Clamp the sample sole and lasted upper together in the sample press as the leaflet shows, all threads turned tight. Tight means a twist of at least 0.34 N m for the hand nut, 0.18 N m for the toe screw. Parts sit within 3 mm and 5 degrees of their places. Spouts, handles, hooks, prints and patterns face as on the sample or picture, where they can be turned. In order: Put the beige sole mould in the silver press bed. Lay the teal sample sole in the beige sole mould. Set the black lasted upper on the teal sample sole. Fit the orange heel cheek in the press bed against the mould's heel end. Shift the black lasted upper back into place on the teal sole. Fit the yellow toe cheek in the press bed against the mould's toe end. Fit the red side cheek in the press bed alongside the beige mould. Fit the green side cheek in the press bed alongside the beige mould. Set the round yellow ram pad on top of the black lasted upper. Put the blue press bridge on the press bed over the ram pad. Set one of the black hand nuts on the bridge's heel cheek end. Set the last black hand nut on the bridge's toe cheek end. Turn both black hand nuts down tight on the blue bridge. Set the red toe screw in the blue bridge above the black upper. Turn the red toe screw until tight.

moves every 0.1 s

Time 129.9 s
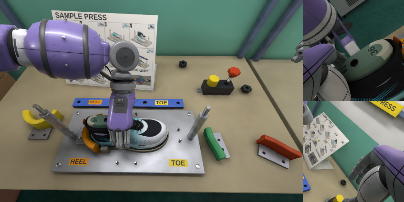C554 R573547305480594528446466577036t515521624i521572625m504573625r487573621e620533208 L472604298495600502502498600076t515499625i521408626m504408626r487407622e414535299 E500554

L500484500e499488500
L500476500e497485499
L500468500e496483498
L500462500e497481498
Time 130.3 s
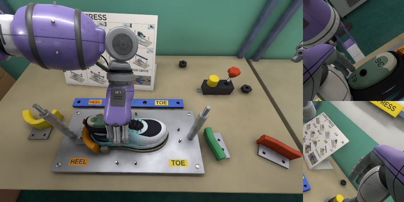C554 R573547305480594528446466577036t515521624i521572625m504573625r487573621e620533208 L472595298495600502502498600076t515499625i521408626m504408626r487407622e413529298 E500554

L500463500e498481498
L500472499
L500485499
hold
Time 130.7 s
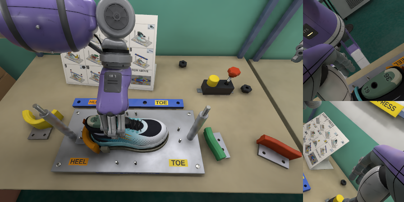C554 R573547305480594528446466577036t515521624i521572625m504573625r487573621e620533208 L472583297495600502502498600076t515499625i521408626m504408626r487407622e412523297 E500554

L500499501
hold
hold
Lt501493500i500514500m500515500r500515500
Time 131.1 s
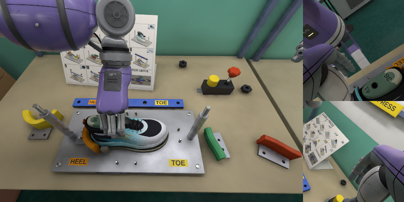C554 R573547305480594528446466577036t515521624i521572625m504573625r487573621e620533208 L472583298495600502502498600076t515499625i521408626m504408626r487407622e412523297 E500554

Li501516501m499512502r499516501
Li501511502m499510503r498514501
Li501508502m500510502r499512500
Li500511500m500512500r501513499
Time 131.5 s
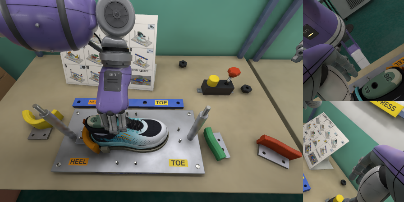C554 R573547305480594528446466577036t515521624i521572625m504573625r487573621e620533208 L472583298495600502502498600055t516492625i522423628m503422628r486425623e412523297 E500554

Li499514499m500514499r501513499
Li499514498m500514498r501510499
Li499511498m501512497
Lm501507498
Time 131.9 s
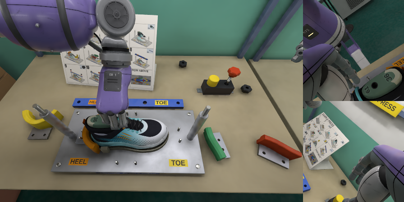C554 R573547305480594528446466577036t515521624i521572625m504573625r487573621e620533208 L472583298495600502502498600037t516492625i521440626m504440626r487439622e412523297 E500554

hold
hold
hold
L500492500
L498483499500500501500
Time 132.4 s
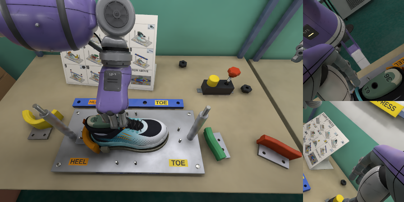C554 R573547305480594528446466577036t515521624i521572625m504573625r487573621e620533208 L472582297495600502502498600034t516492625i521443625m504443625r487440622e412523297 E500554

L489473494500500503500
L477468487501499505500e483480487
L463477480502498507500e473482480
L453489476502498509500e466490474
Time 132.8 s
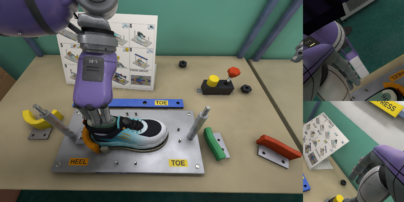C554 R573548305480594528446465577036t515521624i521572625m504573625r487573621e620533208 L463571293489599504501496600034t516492625i521443625m504443625r487440622e405516292 E500554

L448499478502498510500e465499472
L445499482502497512500e464501469
L445500489501497512500e468502469
L443500496502498512500e472498468
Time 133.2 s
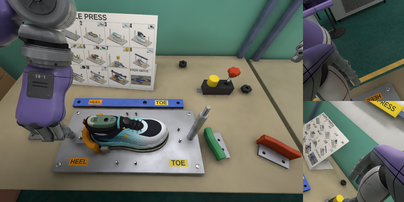C554 R573547305480594528446465577036t515521624i521572625m504573625r487573621e620533208 L441570286474596506498493600034t516492625i521443625m504443625r487440622e391516280 E500554

L443502506502498512500e479491471
L445502513502498512500e484493476
L446509520501498512500e489501484
L450516525501499511500t500503500e492508491
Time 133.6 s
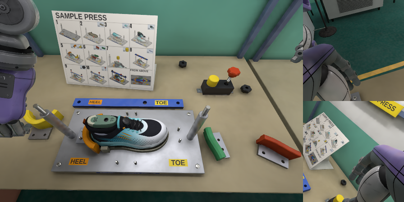C554 R573548305480594528446465577036t515521624i521572625m504573625r487573621e620533208 L418572290459591507496491599033t516491625i521443625m504443625r487440622e383515270 E500554

L455526527501499510500t500501500e497510499
L461533527501499509500
L466540526501499508500
L471546523501500506500
